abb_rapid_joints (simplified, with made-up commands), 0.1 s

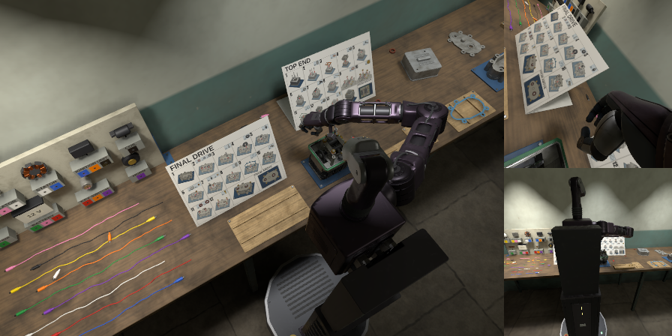R joints 62 66 -80 116 58 -43 21, 469 -191 214, 4 0 -100, 82 58 3, 3, tips 15 28 91, 15 51 92, 6 36 63, -8 34 55, -18 33 50. Torso joints 799. Base. Camera -144 332 1407, 44 -19 -88, -49 -87 -5
MoveAbsJ [61.8,66.3,-80.4,115.6,58.2,-43.4,21.4], v10, fine, tool0;
g_MoveTo 2.6;
Set_thumb [14.5,28.4,90.5];
Set_index [15.0,51.0,92.1];
Set_middle [5.6,36.2,62.5];
Set_ring [-7.9,34.1,55.3];
Set_little [-18.0,33.1,49.6];
Set_torso [798.8];
Set_base [0.0,0.0,0.0];

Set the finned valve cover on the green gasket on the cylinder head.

MoveAbsJ [61.8,66.3,-80.4,115.6,58.4,-43.4,21.3], v10, fine, tool0;
g_MoveTo 6.2;
Set_thumb [14.5,24.4,95.5];
Set_index [14.0,56.0,98.1];
Set_middle [4.6,36.2,67.5];
Set_ring [-8.0,34.1,55.4];
Set_little [-17.8,33.1,49.6];
Set_base [-0.1,-0.1,0.0];
